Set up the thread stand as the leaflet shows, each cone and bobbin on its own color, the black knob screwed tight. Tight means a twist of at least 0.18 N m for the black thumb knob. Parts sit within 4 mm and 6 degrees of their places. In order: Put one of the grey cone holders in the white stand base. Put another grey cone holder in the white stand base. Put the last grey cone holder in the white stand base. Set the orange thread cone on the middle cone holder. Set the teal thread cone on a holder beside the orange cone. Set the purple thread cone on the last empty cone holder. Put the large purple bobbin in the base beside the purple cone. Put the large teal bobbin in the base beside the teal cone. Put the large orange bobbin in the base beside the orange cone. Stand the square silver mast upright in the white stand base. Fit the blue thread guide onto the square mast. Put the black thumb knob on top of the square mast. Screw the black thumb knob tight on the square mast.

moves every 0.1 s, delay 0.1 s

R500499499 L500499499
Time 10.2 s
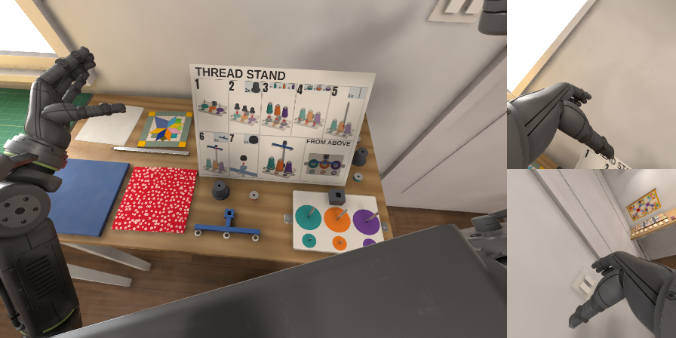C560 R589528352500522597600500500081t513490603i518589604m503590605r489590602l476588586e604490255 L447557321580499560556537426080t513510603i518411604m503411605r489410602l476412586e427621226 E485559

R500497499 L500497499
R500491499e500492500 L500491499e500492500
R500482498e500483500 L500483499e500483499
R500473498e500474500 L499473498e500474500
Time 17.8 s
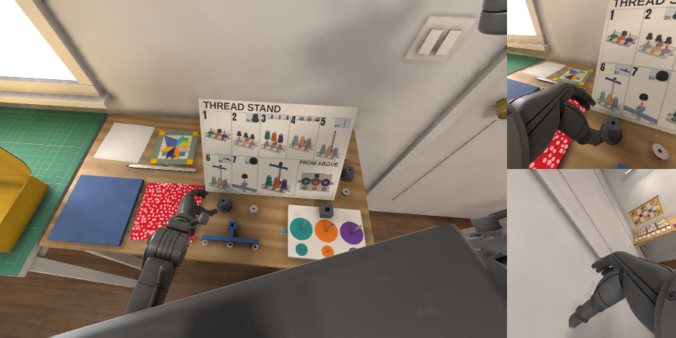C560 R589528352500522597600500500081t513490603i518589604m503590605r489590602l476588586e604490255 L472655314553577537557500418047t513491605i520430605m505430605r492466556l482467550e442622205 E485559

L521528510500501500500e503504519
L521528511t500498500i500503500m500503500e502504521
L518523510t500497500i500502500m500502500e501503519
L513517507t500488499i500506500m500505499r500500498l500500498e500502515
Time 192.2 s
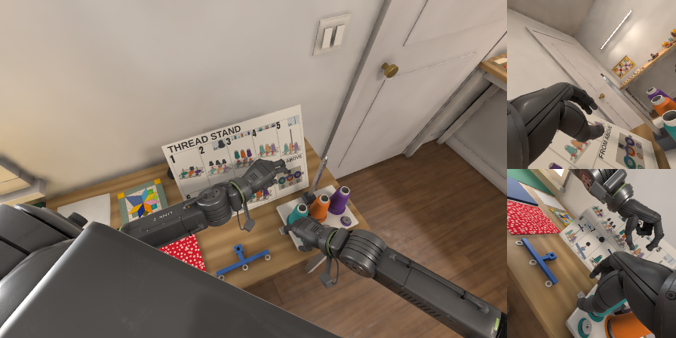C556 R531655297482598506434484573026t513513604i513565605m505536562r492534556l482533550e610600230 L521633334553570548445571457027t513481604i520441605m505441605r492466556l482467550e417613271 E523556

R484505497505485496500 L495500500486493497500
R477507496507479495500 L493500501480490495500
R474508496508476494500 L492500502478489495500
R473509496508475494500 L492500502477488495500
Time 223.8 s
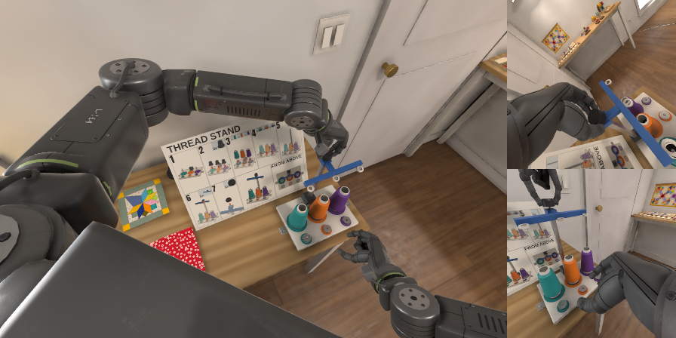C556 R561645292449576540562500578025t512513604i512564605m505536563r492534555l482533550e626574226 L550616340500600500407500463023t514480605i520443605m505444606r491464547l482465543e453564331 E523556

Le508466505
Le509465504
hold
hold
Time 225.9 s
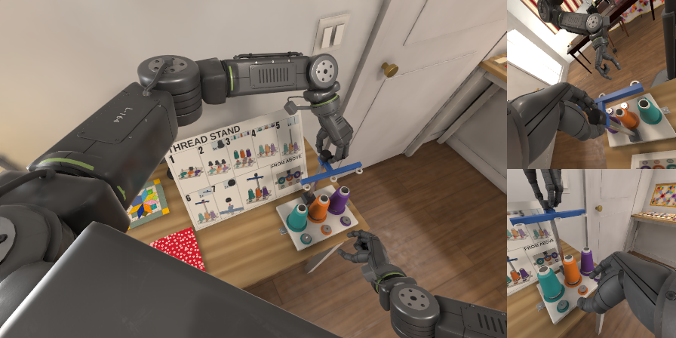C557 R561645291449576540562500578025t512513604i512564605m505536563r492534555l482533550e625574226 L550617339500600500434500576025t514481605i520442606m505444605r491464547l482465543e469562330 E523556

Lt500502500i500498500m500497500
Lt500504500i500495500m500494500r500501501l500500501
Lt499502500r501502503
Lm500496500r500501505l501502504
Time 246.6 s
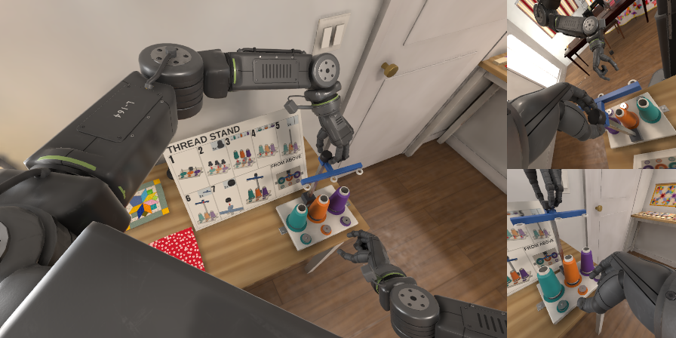C557 R561645291449576540562500578025t512513604i512564605m505536563r492534555l482533550e625574226 L550617339500600500437500578027t513481605i520441605m505442605r492465548l482467544e470558330 E523556

Lt500503500i500496500m500496500
Lt500503500i500498500m500497500r500500501l501500501
Li500499500r500502503l500500501
Lt499501500r500501505l500501504
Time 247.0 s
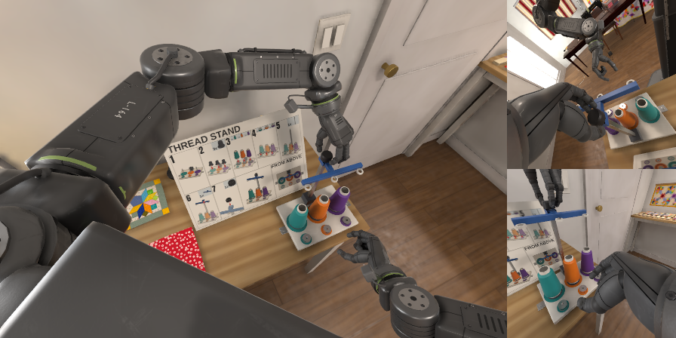C556 R561645291449576540562500578025t512513604i512564605m505536563r492534555l482533550e626574226 L550617339500600500438500578033t513484605i520437605m505438605r492465548l482467544e471558330 E523556

hold
Lm500499500r500500503
L499499499
Lr500500502l501500501
Ll501500501
Ll501500501
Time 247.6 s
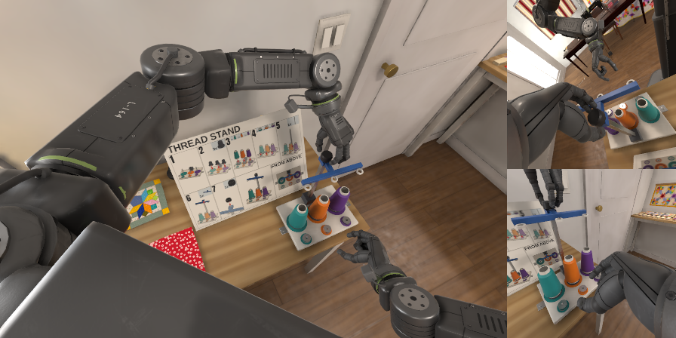C557 R561645291449576540562500578025t512513604i512564605m505536563r492534555l482533550e626574226 L550617339500600500438500578034t512484605i520437605m505437605r492467554l482468548e471558330 E523556

Lr500500501l500500501
Ll500500501
L498500499
L499501499500496500500t500503500i500497500m500498500l500500501
L499501499500477500500m500497500e483493504
L499501499500455500500i500497500
L498499499501436500500
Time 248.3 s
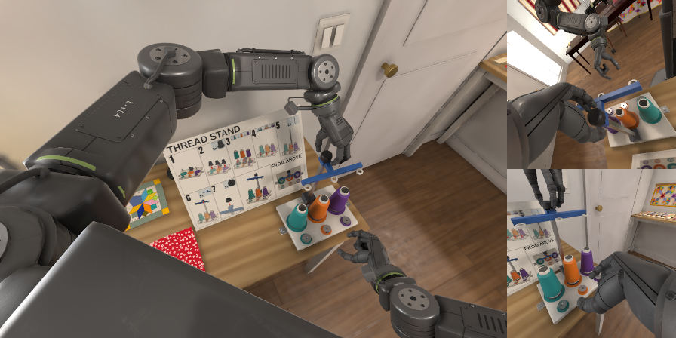C557 R561645291449576540562500578025t512513604i512564605m505536563r492534555l482533550e625574226 L550617339499600501425499566039t512487605i520435605m505434605r492467555l482468550e467556331 E523556

L498498498500428499500e473445503
L499497497500435498500
L499497497499446497500
L498498497499455497500e522441489
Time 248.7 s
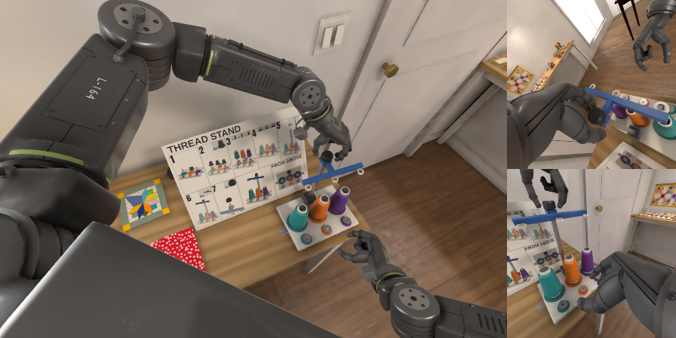C557 R561645291449576540562500578025t512513604i512564605m505536563r492534555l482533550e626574226 L551617340498600502401497510040t512487605i520434605m505434605r492467555l482468550e462545332 E523556

L498499497498459498500e514469493
L498499497499451499500
L499499498499439499500t500497500i500502500m500502500
L500497501501428498500i500501500m500501500e516523502
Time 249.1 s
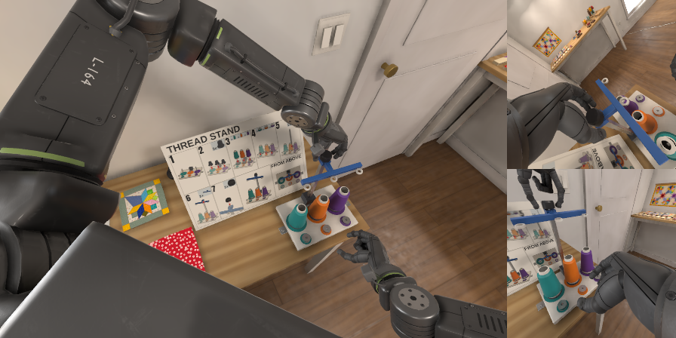C556 R561645292449576540562500578025t512513604i512564605m505536563r492534555l482533550e626574226 L549618339497600499410496457040t512487605i520434605m505434605r492467555l482468550e465534330 E523556

L501496502503425497500t501492499i500503500m500503500r500499499l500499499
L502496501503441497500t500498500m500503500r500500501l500499500
L501497500t500496499m500502500r500499500
Lt500502500i500501500m500502500r500500501
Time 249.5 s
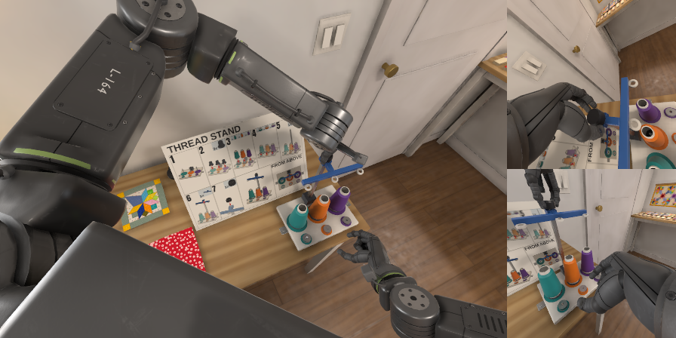C556 R561645292449576540562500578025t512513604i512564605m505536563r492534555l482533550e626574226 L550617339500600499452499412032t513482604i520437605m505437605r492466555l482467549e471538330 E523556

Lt500499500i500502500
Lt500497500i500505500m500504500
L498499499500499500500m500504500
Lt500496500i500505500m500505500
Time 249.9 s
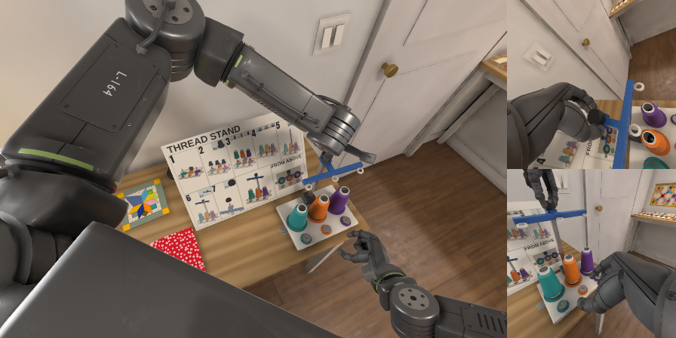C556 R561645292449576540562500578025t512513604i512564605m505536563r492534555l482533550e626574226 L550617339500600500460500408028t513480604i520440605m505440605r492466556l482467550e473539330 E523556

L499500499t500501500i500501500m500505500
Lm500505500
Lt500497500i500502500m500500499
Lt501490498i499504499m500501499r500500498l500500499
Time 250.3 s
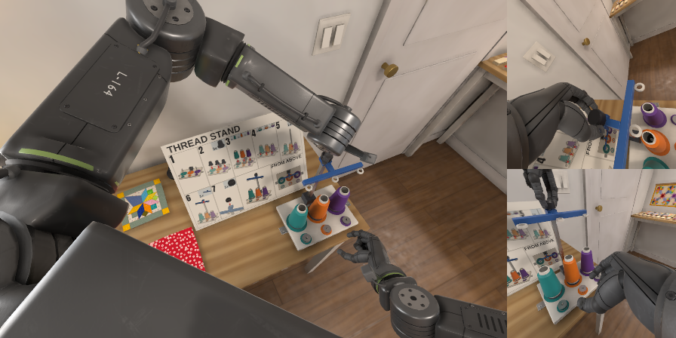C556 R561645292449576540562500578025t512513604i512564605m505536563r492534555l482533550e626574226 L550617339500600500460500408026t513482604i520442605m505444605r492466556l482467550e473539330 E523556

L498499499500502500500t501489498i499505499l501500498
L499499499500520500500r500500497e487495502
L499499499500543500500m500504499l501500498
L498500499500563501500i500506499r500500498l500500498e469487503
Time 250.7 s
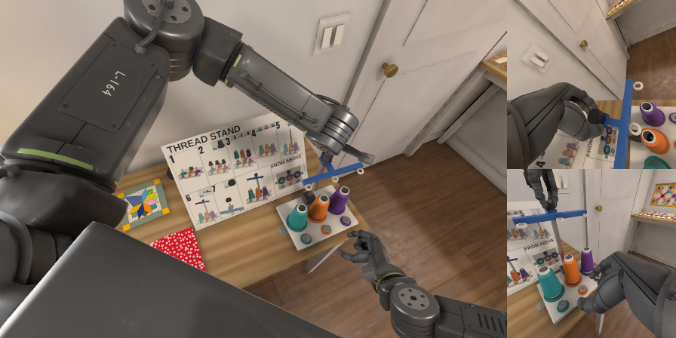C556 R561645292449576540562500578025t512513604i512564605m505536563r492534555l482533550e626574226 L550617339500600500452500412024t513479604i520442605m505443605r492466553l482467548e472539330 E523556

L497500499499572500500t500490498r500500498l500500498e479477499
L497500499500567499500t499489497i500507498m500504499r500500498l500500498
L499498501500556498500t499488497r500500498e499484497
L502498502501546497500r500500498l500500498
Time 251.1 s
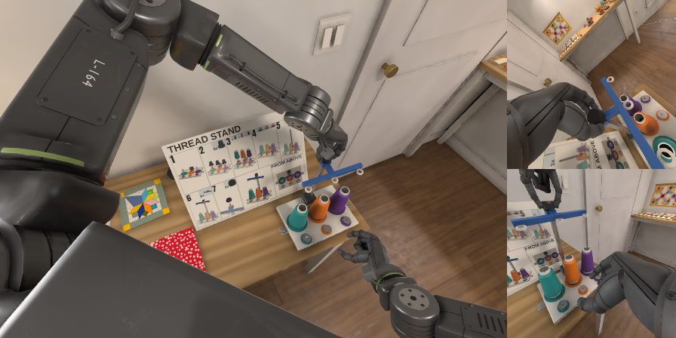C556 R561645292449576540562500578025t512513604i512564605m505536563r492534555l482533550e626574226 L550617338497600499407497463023t513479604i520443605m505444605r492466551l482467546e466533330 E523556

L502498503501541497500r500500498
L501499502500546498500r500499498l500499498
L498499500500555499500
L497499499499565499500
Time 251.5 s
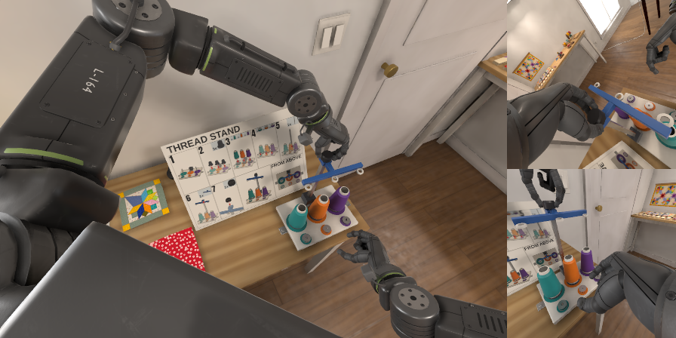C557 R561645292449576540562500578025t512513604i512564605m505536563r492534555l482533550e626574226 L551617340497600501401497515023t513479604i520443605m505443605r492466548l482466543e461544332 E523556

L497499498498572498500
L499498497498565497500t500494499i499503500m500502500e539535493
L500498497498545497500t500501500i500501500m500501500
Li500499500m500499500
